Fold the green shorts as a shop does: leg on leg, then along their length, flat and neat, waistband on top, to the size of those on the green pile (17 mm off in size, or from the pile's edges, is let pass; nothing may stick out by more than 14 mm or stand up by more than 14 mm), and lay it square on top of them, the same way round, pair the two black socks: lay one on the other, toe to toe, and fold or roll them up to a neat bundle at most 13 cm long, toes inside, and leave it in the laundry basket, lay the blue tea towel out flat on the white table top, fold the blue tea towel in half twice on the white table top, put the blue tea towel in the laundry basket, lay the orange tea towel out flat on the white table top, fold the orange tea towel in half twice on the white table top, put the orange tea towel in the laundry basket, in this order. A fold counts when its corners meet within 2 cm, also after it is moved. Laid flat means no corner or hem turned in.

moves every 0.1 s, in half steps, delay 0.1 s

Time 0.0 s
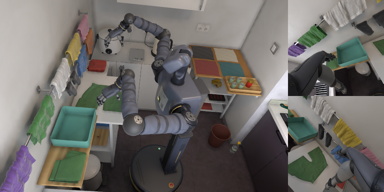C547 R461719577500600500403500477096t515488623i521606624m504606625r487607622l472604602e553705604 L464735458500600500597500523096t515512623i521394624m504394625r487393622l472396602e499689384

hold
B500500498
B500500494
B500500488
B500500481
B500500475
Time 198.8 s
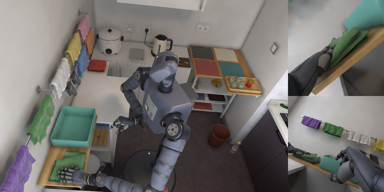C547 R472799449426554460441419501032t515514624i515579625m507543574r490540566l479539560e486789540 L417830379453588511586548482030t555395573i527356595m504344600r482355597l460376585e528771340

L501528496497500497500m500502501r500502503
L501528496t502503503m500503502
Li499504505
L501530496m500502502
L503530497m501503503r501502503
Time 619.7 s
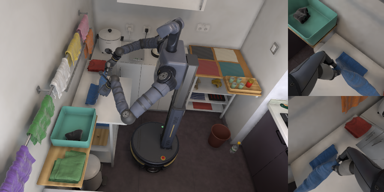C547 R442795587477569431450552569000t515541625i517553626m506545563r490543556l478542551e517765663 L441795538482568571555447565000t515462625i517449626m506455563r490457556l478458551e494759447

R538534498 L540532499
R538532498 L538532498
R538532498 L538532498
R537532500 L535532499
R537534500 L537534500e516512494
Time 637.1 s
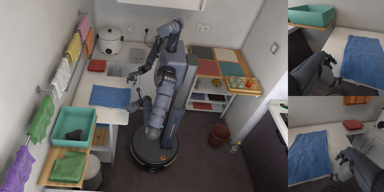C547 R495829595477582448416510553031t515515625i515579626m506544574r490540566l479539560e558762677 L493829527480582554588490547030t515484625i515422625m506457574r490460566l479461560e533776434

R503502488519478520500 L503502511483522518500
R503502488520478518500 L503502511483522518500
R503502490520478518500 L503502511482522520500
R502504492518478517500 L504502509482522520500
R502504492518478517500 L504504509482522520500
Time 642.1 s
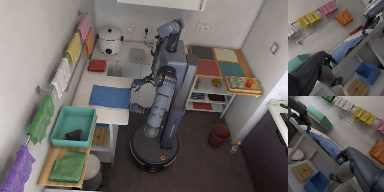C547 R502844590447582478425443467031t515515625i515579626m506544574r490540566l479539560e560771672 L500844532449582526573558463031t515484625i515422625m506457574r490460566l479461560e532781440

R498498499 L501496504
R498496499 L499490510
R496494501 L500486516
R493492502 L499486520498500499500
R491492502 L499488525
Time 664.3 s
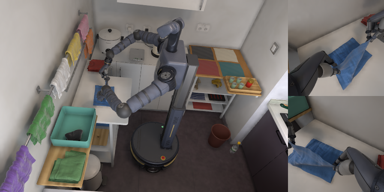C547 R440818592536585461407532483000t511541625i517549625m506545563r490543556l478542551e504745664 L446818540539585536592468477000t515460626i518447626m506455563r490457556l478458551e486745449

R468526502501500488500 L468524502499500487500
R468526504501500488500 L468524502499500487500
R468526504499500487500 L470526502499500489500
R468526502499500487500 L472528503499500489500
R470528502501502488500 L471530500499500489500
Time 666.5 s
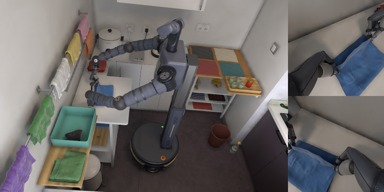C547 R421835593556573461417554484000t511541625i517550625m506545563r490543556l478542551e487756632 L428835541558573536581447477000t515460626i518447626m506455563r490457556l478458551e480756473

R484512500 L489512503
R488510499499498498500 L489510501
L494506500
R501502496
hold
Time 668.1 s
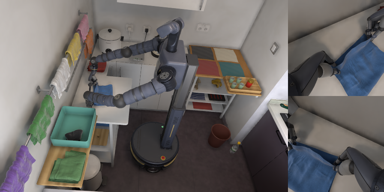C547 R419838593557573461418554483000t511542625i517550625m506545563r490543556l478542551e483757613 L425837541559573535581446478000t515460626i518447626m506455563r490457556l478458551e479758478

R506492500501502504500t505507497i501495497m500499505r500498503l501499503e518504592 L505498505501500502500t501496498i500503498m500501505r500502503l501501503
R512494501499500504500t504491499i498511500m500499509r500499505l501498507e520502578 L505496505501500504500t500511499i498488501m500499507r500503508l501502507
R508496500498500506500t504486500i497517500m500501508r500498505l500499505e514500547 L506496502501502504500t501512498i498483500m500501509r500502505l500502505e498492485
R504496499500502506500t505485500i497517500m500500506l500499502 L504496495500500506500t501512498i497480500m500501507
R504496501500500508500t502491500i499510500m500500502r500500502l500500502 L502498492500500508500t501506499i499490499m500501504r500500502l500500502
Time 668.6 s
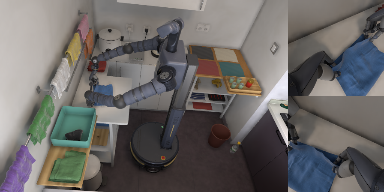C547 R420837593554575461416552483001t514535624i516558625m506544571r490541561l479540556e486757628 L426837542557574535582448477005t515467625i516440627m506455570r490459562l479460557e479757476

R503496505499500510500t501497500i500502500m500499501r500500502 L500498492499500510500t500502500i500499499
R501496511501500513500m500499501r500500502l500500502 L498496491501500513500r500500502
R498498516500500515500t500501500r500500502 L497496487500500515500r500500502l501500501
R495498519500500515500m500500501r500500502 L495498482500500515500
R492498523500500515500l501499501 L489498478502500515500
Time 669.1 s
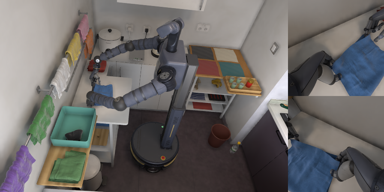C547 R420836595546580461411543483013t516527624i515567625m506543574r490541564l478540559e490756638 L426836540549580535587457477014t515473625i515433626m506457574r490459565l479460559e480756469

R489496524500500515500 L487498473502500515500r500500501
R491496526500500516500 L489496472500500515500
R493492527501500519500 L492492475500500516500
R498484529500500521500 L497484474500500521500
R506474524500500523500 L501474475502500523500
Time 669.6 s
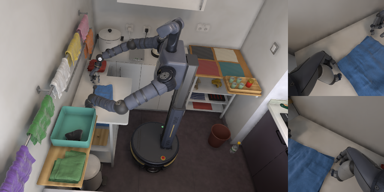C547 R417835601534586462406529483013t516527624i515567625m506544574r490541566l479539560e494756646 L422836533537586536592470477014t515473625i515433626m506457574r490460566l479461559e482754462

R513466520501500525500 L510464478501500525500
R517462513501500525500 L517462484501500525500e518474449
R513472506 L512474493502500517500e513482468
R506490502499500504500 L504490499
hold
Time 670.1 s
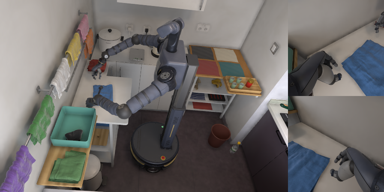C547 R419827606516591462402510484013t516527624i515567625m506544574r490541566l479539560e503752659 L424828528518591536597490477014t515473625i515433626m506457574r490460566l479461559e487749450

R498504499500500500500
hold
hold
hold
hold
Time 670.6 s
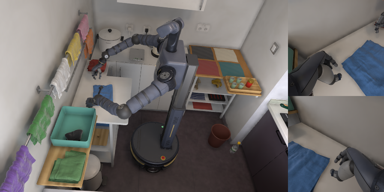C547 R419828606516591462402510484013t516527624i515567625m506544574r490541566l479539560e503752659 L424828528518591537597490477014t515473625i515433626m506457574r490460566l479461559e487749450

R495502495499500496500t500494500i500506500 L496502505499500496500t500505500i500495500
R491504489499500489500 L494504513501500490500
R486506482500500485500 L494506521500500485500
R486510477501500482500 L493510525499500481500
R487514473500500479500 L493514525498500479500
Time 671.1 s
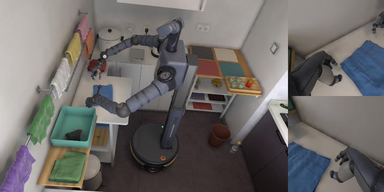C547 R417828604521590462403516484021t515522624i515572625m506544574r490541566l479539560e500753655 L423829531524590537596484477020t515478625i515428626m506456574r490460566l479461559e485749453

R490518475500500479500 L496516524500498479500
R494520476501500482500 L499520520499500481500
R498520479500500485500 L500522516500500485500
R498518483499500489500 L501518513499500489500
R499514489500500492500 L500514508500500494500
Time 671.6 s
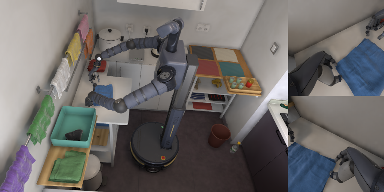C547 R416833597537585461407533483022t515521624i515572625m506544574r490541566l479539560e492756642 L422833537540584536591467477021t515478625i515428626m506457574r490460566l479461559e481753464

R499508496 L499506504499500496500
L502502501
hold
hold
R500506500 L500506500
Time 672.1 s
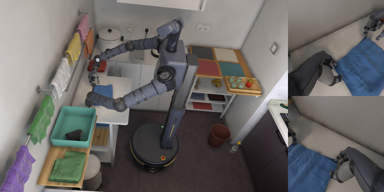C547 R416835596540583461408536483022t515521624i515572625m506544574r490541566l479539560e490757638 L423835538543583536590463477021t515478625i515428626m506457574r490460566l479461559e480754467

R500512500 L498514499
R501514498 L500516500
R501512498 L500512500
R502510501 L500508500
R502508501 L502508501
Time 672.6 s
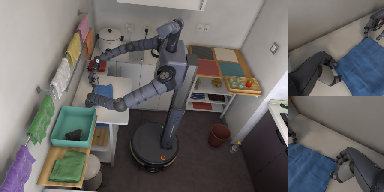C547 R416838596540583461408536483022t515521624i515572625m506544574r490541566l479539560e490758636 L422838538543583536590463477021t515478625i515429626m506457574r490460566l479461559e481756468

L502508501500500500500i499498500
Ri499501501 L502506499
R499504504 L503506497i499497500
R500504506 L502506492i499496501
R502506509 L503506490
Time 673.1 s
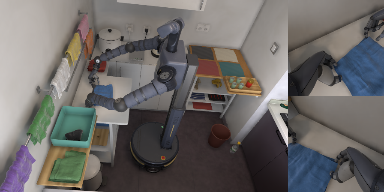C547 R415838596539583461408536483021t515521624i516571625m506544574r490541566l479539560e490758636 L422838538542583536590464477020t515478625i515430625m506457574r490460566l479461559e481756468

R501506511i499503500 L503506490
R499506510 L503506490i499495500
R499504510i499504500 L503506490
hold
Ri498505501
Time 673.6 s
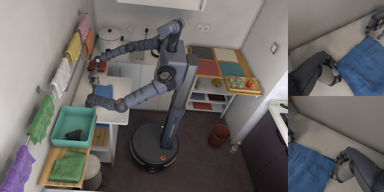C547 R415838597540583461408536483021t515521624i516570625m506544574r490541566l479539560e490759636 L423838536542583536590464477021t515478625i515429625m506457574r490460566l479461559e481756467

Ri498505501 Li498495501
Ri498506501
R499506504 L499508496
R498506506 L500508494
R500508508 L501510490
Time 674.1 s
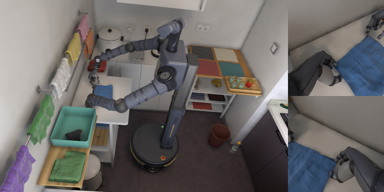C547 R416838598539583461408536483021t515521624i515571625m506544574r490541566l479539560e490759636 L423838536542583536590464477021t515478625i515428625m506457574r490460566l479461559e481756467

R499508512i499506501 L501510488
R499510512i498507501 L501512488
R499510512 L501512488
R499512512i498507500 L501514488i498495500
Ri498508500
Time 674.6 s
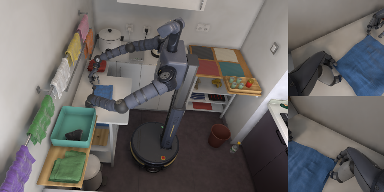C547 R415838599539583461408535483021t515521624i515571626m506544574r490541566l479539560e490759636 L423838534542583537591465477021t515478625i515428625m506457574r490460566l479461559e482756466

hold
hold
R501510504i497509501 L501510496i498493501
R501508502 L500510500e497496503
R500508500i497509501 L499510502e495494505
R501508498i498509501e496494501 L501508504
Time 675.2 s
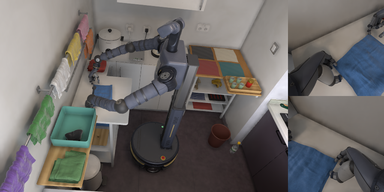C547 R415838599539583461408535483021t515521624i515571625m506544574r490541566l479539560e490759636 L423838534542583536591465477021t515478625i515429625m506457574r490460566l479461559e482756466

R501506496 L500508506i498492501
R500506494i498510501 L500508506
L501508504
Ri499509500 Li499492501
R501508498 Li499492501
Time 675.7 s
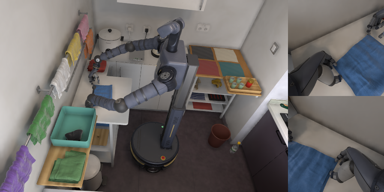C547 R415838599539584461408536484022t515521624i514572625m506544574r490541566l479539560e490758636 L423838535542583536591464477021t515478625i514429625m506457574r490460566l479461559e481755466

hold
Ri500508501 Li499491501
L501508504
R501506496 L500508506
R500506494 L500508506
L500508506i500492500
R500506494i500506501 L500506506
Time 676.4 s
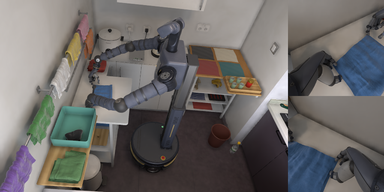C547 R415838598539584461408536484023t515521624i515574625m506544574r490541566l479539560e490757637 L423838536542583536591464477021t515478625i514428626m506457574r490460566l479461559e481755467

L500506506
Ri500505501 L498506506
L499506504
R501502498i499504500 L499502502
R501496498 L501496502i499495501
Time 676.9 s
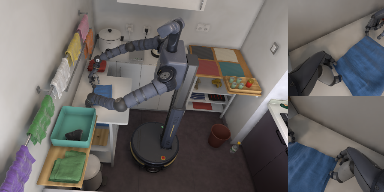C547 R415837598539584461408536484023t515521624i515574626m506544574r490541566l479539560e490757637 L423838537542583536590464477022t515478625i515426625m506457574r490460566l479461559e480755468

R500486500 L500486500
R501476504i500501500 L501476498i499499501
R505466512i500496500 L502466492i500504500
R508462517i501495500 L506462485i501506500
R506474514 L505474489i501505499
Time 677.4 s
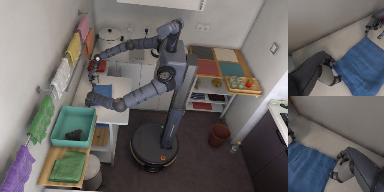C547 R416833599540583462408536483024t515521624i514577626m506544574r490541566l479539560e491755641 L423833537543583536590463477024t515478625i514422626m506457574r490460566l479461559e480752465

hold
hold
hold
L500500500
hold
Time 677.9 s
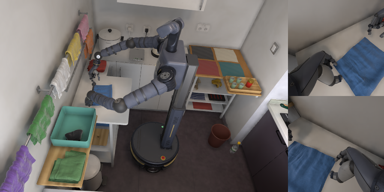C547 R416830600540583462408536483022t515521624i515573626m506544574r490541566l479539560e491753644 L423830535543583536590463477022t515478625i515427625m506457574r490460566l479461559e480751462

hold
R502500499
hold
R500500500
hold
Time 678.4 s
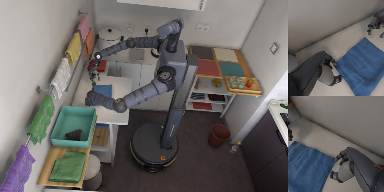C547 R417830600540583461408536483022t515521624i515573626m506544574r490541566l479539560e492753644 L423830535543583536590463477022t515478625i515427625m506457574r490460566l479461559e480751462

hold
R501498498501496502500t500491500i500508499 L503496497499502504500t500502500i500498500
R501496496505492505500t500483500i500516499 L508492492497504510500
R504492495506486508500t500476501i500523500 L514488487494504515500i500499500
R507490491508482510500t500480500i500520500 L520486487493506519500
R507492489509480513500t500485499i500512499 L525486484492508521500
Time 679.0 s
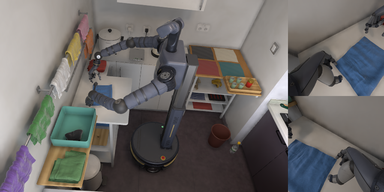C547 R417829600539586466408534479047t515505625i515589626m506544574r490541566l479539560e492752645 L425828534538586533592468476024t515480625i515426625m506457574r490460566l479461559e481748459

R508492488511478513500i500507499 L530486483492508521500
R508492486511476513500 L532488482492508521500
R508494486511478513500 L536490483492510521500e518486464
R511496484511478513500 L538492483492510523500e520492466
R511494484508478515500 L538492483492508523500
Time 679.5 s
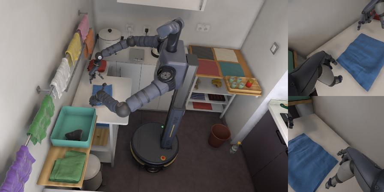C547 R418827597534592480410526465069t515490624i515603624m506544574r490541566l479539560e492750647 L431826529524594525594483471024t515480625i515426625m506457574r490460566l479461559e485744449

R511496482508478515500 L542496483492508523500
R513498483511478513500e498486506 L542496483492510523500
R514498481511478513500 L544498483492510523500
R512498480511478513500 L544498483492508521500
R514500479509478513500 L546500484492508521500
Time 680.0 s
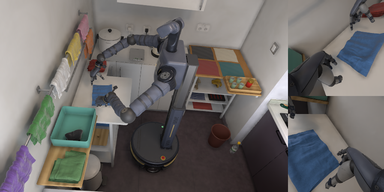C547 R421826593523597497417518447069t515490624i515604624m506544574r490541566l479539560e492748649 L442824524504599515593502463024t515480625i515426625m506457574r490460566l479461559e494746439

R514498479509478513500 L548500484492508523500
R514500481509478513500 L550500485494508523500
R514500481507478512500 L550502483496508522500
R517500478502476509500 L553504479502504521500e550516470
R520502474496476505500 L558506479507502521500e557516468
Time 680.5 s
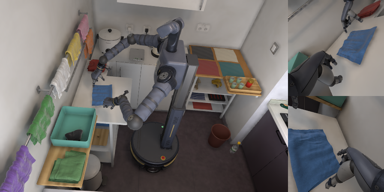C547 R424826588511599508427513433069t515490624i515604624m506544574r490541566l479539560e492747650 L455824520484598509588518456024t515480625i515426625m506457574r490460566l479461559e505751432

R521506468495478505500 L564512478511500522500e565520468
R524508465493478504500 L567514477511500522500
R524510465493476504500 L570518478511500522500
R524510467493476504500 L574520479511500522500
R521514468495476505500 L576524481511500522500
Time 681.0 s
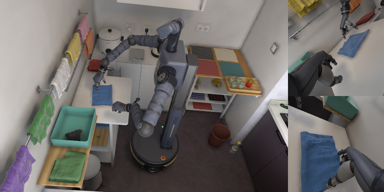C547 R430828580504600505443507418069t515490624i515604624m506544574r490541566l479539560e493750649 L471827514466592517582538458024t515480625i515426625m506457574r490460566l479461559e522756424

R518518474495478505500 L573524485511500522500e543516493
R511522482495480503500 L567524489511502520500e531518500
R507524491495482503500 L560524494511502520500
R502528499496488501500 L547522496508500517500
R502528501 L534516499505500512500
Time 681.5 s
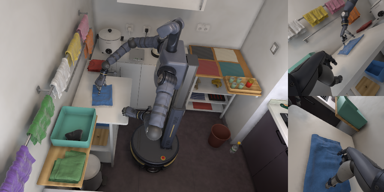C547 R434833574500600501461501408069t515490624i515604624m506544574r490541566l479539560e494755647 L489833511449582526573557463024t515480625i515426625m506457574r490460566l479461559e533761423

R500518500500500500500 L518510501
hold
L500500500500500500500
R500500500
hold
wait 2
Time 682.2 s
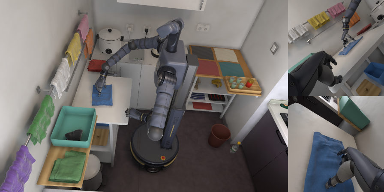C547 R434837574500600500462500407069t515490624i515604624m506544574r490541566l479539560e495758645 L494835511445579528570562464024t515480625i515426625m506457574r490460566l479461559e535764424

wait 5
R500504500
R500510500
R502514501498500501500
R502514501
R499512502
R500510500e497500495
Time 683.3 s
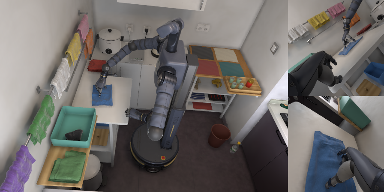C547 R434840574500600499462499407069t515490624i515604624m506544574r490541566l479539560e496760645 L494835511445579528570562464024t515480625i515426625m506457574r490460566l479461559e535764424

R500508500
hold
Rt499501500
hold
hold
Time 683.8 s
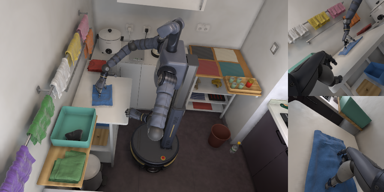C547 R434840574500600499462499407070t516488623i515604624m506544574r490541566l479539560e495759644 L494835511445579528570562464024t515480625i515426625m506457574r490460566l479461559e535764424

R504506501498504501500t498502501
R506506500498510499500
R513506499500516500500
R515508500500522500500t501502501
R517506498498526499500
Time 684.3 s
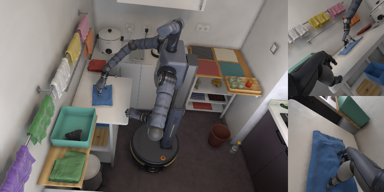C547 R434840573499600500456499410070t512489623i515604624m506544574r490541566l479539560e495758645 L494835511445579528570562464024t515480625i515426625m506457574r490460566l479461559e535764424

R520506495498528499500t504503501
R521506493498528499500t505503501
R522506494498528499500t506502501
R521506493498528499500t506502501i500499500
R521506493498528501500t506502501
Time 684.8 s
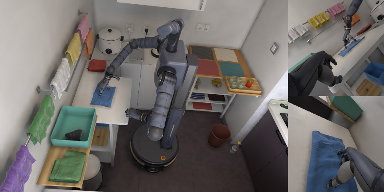C547 R439840572500600500436499423069t513490623i515604624m506544574r490541566l479539560e498759649 L494835511445579528570562464024t515480625i515426625m506457574r490460566l479461559e535764424

R521508493499528502500
R522508494500528500500
R523508492498528499500t505503501
R523506492498528501500
R524506490499528502500e523532492
